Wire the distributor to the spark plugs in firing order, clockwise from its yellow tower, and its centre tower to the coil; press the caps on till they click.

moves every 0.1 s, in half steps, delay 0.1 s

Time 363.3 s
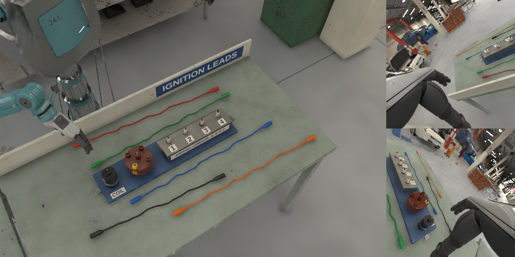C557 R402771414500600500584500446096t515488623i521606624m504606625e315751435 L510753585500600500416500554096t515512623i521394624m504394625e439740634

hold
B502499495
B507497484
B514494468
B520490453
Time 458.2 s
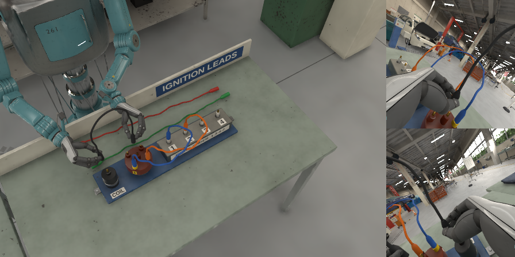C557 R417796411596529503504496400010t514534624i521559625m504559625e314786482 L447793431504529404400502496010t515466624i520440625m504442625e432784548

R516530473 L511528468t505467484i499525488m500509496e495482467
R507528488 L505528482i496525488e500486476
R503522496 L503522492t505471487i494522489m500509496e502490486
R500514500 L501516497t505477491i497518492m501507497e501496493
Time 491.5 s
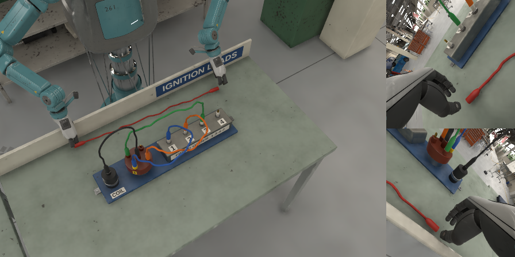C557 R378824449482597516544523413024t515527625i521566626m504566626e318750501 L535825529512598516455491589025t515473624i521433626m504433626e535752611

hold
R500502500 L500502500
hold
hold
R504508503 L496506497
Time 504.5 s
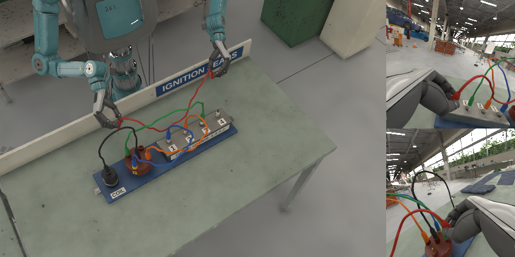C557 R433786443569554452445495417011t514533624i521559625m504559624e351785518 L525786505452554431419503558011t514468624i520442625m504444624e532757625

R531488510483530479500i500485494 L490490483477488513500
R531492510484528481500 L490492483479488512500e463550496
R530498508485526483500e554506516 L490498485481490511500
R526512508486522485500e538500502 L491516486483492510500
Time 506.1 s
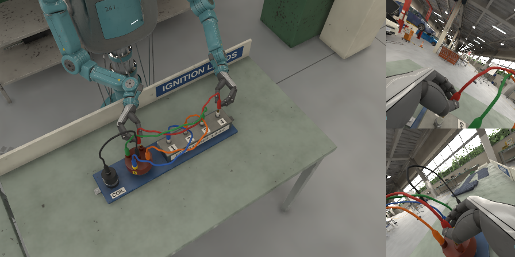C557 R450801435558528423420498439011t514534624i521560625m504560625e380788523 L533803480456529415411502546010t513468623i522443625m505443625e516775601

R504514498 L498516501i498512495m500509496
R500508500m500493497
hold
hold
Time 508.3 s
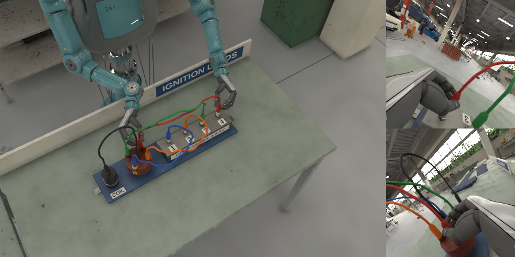C557 R450807435559526424421501439010t514534624i522559625m504559624e382787523 L533809480455533417411496546010t515468624i522443625m504443625e517773598

R500506500t505538480m501486494 L500506500t506459479m501516493
R500510500t506541477i497472486m500485493 L500508500t504466484i494521491m500514494
R502514499 L497514499t504465484i497523490
R503518501i497472485 L494520501t505461480i498527487m503516492
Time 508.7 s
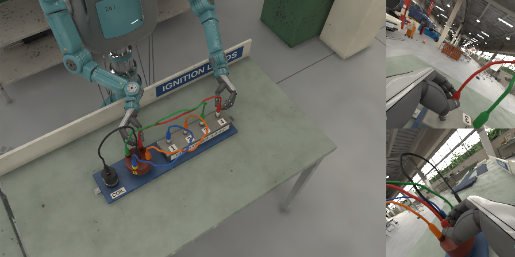C557 R450807435559526423421501439010t515534624i522559625m505559624e382787523 L533809480455533417411497546009t516467624i521442625m502444625e516773598

R504522503i498471485 L493522503t506458476i497529484m503517490
R506526504 L491528504
R509530505e514502511 L490532502t505459477i497530484
R509534505t506542476i498471485e520504524 L489534501m499517491
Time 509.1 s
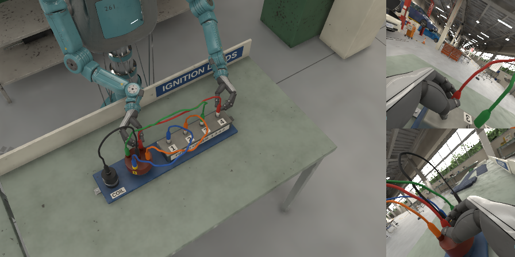C557 R450808435559525423420501440009t516535624i521559625m504559624e383787523 L533811480456532416411497546009t517467624i522442625m506444625e515774597

R509534505e523504529 L489536501505502502500t504458477i497529484m497516492
R508534507e519504526 L488532503
R508536507e514504520 L488536503
hold
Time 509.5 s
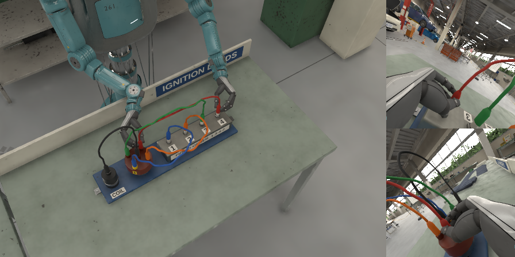C557 R451810435558524422420500440009t517536624i522560625m504559624e386787527 L533812480455531416411498546009t517466623i522442626m500442626e514775597

hold
L490534502
hold
hold
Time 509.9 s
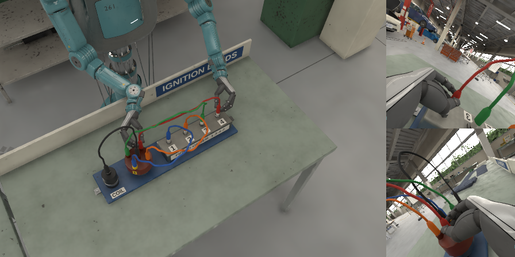C557 R451810435558524422420500440009t518536623i522561626m504560624e387788528 L533812480456531416411498546009t518466623i522441626m500442626e514775597

R507530506 L492530502
R507526506e496500497 L492528502
R504520505e490500494 L494520501
R503512501e488502494 L497514499
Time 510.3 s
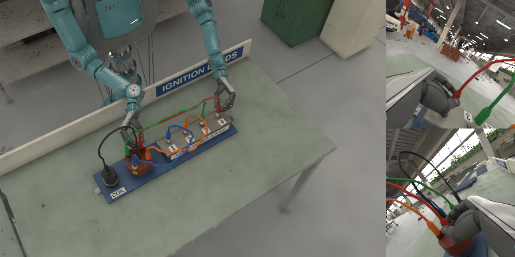C557 R451810435558524422420500440009t518536623i522561626m504560624e387788528 L533812480456531416411498546009t518466623i522441626m500442626e514775597

R501506502e490502498 L499506498
R500500500 L502500499
R499498498 L502496499
R497498499 L502496499
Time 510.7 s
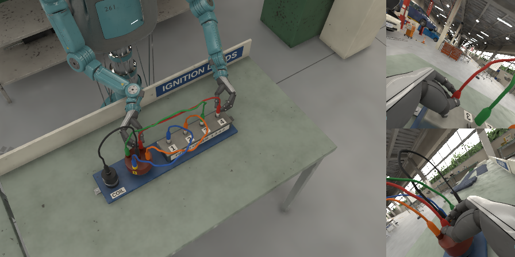C557 R451809435559526423420500439009t517536624i522561625m504560624e385788527 L533812480455533417412497547009t517466623i522441626m500442626e516774598

R497498499 L502496499
L502496499
hold
hold
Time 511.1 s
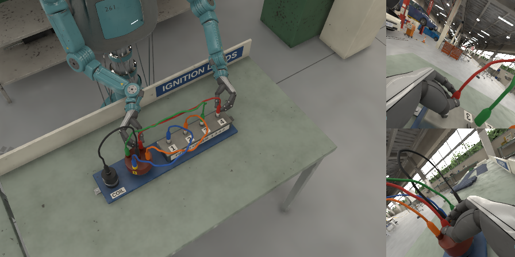C557 R451809435559526424421501439009t516536624i521560625m504559624e384788527 L533811480455534417412496547009t516466624i521442626m500442626e516774598

Rt503523491i499484494m500492497 Lt503477491i499516494m504509496
Rt501500500i500499500m500499500 Lt501500500i500500501m500500501
Rt500499500i500501500m500501500 Lt500501500i500499500m499499500
Rt500499500i500502500m500502500 Lt500501500i499498500m499498500
Rt500500499i500502500m500503500 Lt500500499i500498499m499497499
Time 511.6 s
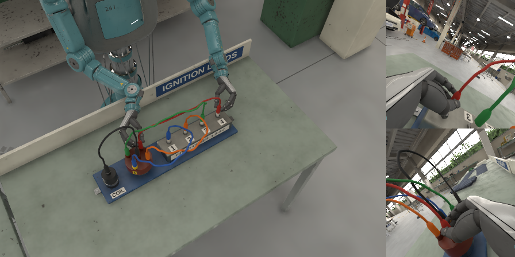C557 R450809435559526424421501439012t516533624i521561626m504560625e384788527 L533811480455534417412496546012t516469624i522441626m501442626e516773598

Rt500499499i500503500m500503500 Lt501501499i500497499m499497499
Rt501498499i500503500m500504500 Lt501504500i500495500m501493500
Ri500501500m500501500 Li500496500m502495500
Lt500501501i500498500m504497500
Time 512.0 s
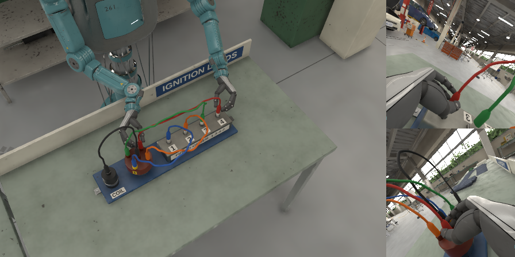C557 R450809435559526423421501439017t515531624i521564626m504563625e384788527 L533811480455533417412496547017t515470624i521438625m499439625e516773598

Rt500498501
R499500503t499497501i500502500m500502501 L501500502t499500500i500499500m502499500
R498498505i500502500 L503498505t499500500m501499500
R493496508 L506494513
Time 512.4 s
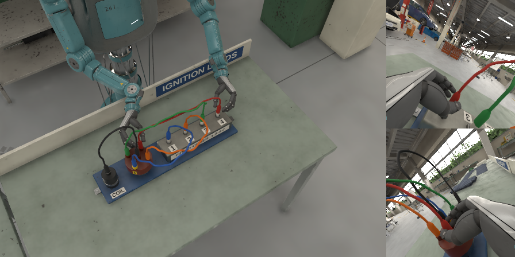C557 R450809435559526424421501439021t516528624i521565626m504564625e384788527 L533811480455533417412496547023t516473624i521435625m503435625e516773598

R488494512 L509488520
R484488518 L510478531
R484478523 L507468539
R482468526 L501460548
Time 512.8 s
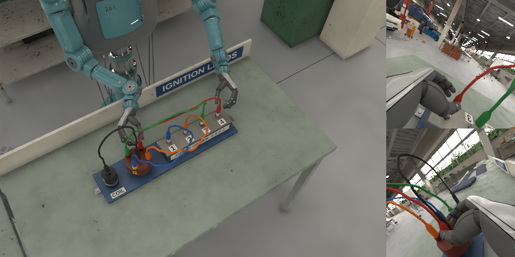C557 R448807438559526424421501439024t515527624i521567626m504566626e381790529 L535808484455533417412496546024t515473624i521434625m504434625e519772603

R479458526 L489460556
R474452525 L477462564
R469448524 L470466567
R466448521 L473466568e502490579
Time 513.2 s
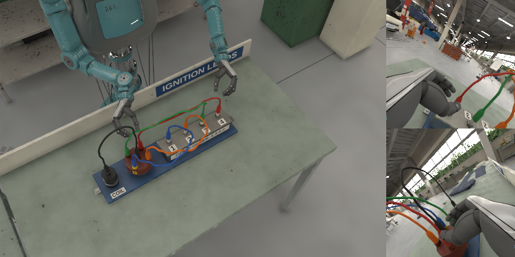C557 R444799443559526424421501439024t515527624i521567626m504566626e376792534 L533800496455534417411496546024t515473624i521434625m504434625e521772617

R461452516e462504505 L482460569
R459458513e452500487 L494458563
R462464509e454496482 L503458552
R469472506 L505464539500502500500
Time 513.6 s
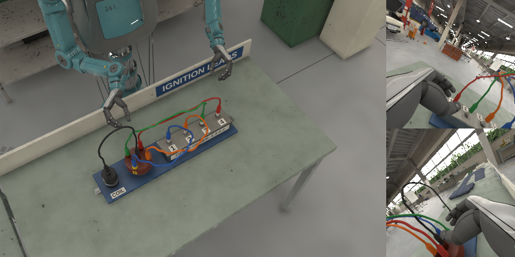C557 R436789447559526424421501439024t515527624i521567626m504566626e367793535 L529791510455534417411496546024t515473624i521434625m504434625e522768633

R479480503 L506474526
R488490503 L502486514
R496496500
L501500502
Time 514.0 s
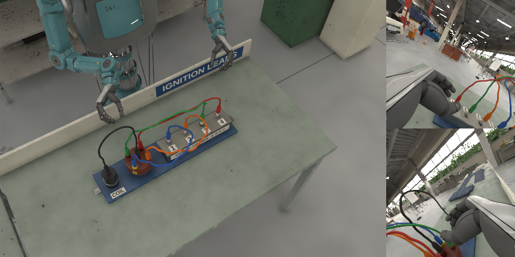C557 R431784448559526424421501439024t515527624i521567626m504566626e363792534 L530786516455534417412496547024t515473624i521434625m504434625e525762639

hold
R500500500
hold
hold
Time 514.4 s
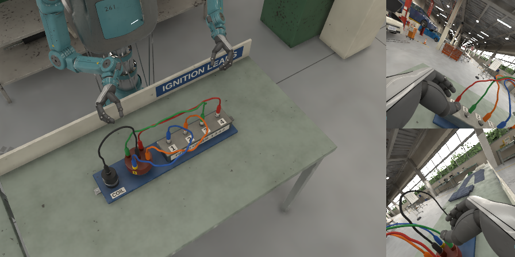C557 R431784448559526424421501439024t515527624i521567626m504566626e363792534 L530786517455534417412496547024t515473624i521434625m504434625e525762639

hold
hold
hold
hold
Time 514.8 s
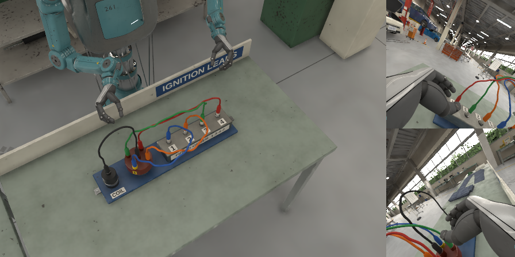C557 R431784448559526424421501439024t515527624i521567626m504566626e363792534 L530786517455534417412496547024t515473624i521434625m504434625e525762639

hold
hold
hold
hold
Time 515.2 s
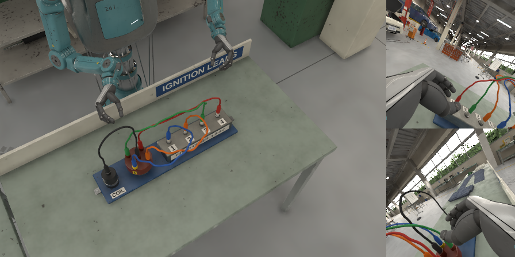C557 R431784448559526424421501439024t515527624i521567626m504566626e363792534 L530786516455534417412496547024t515473624i521434625m504434625e525762639

done
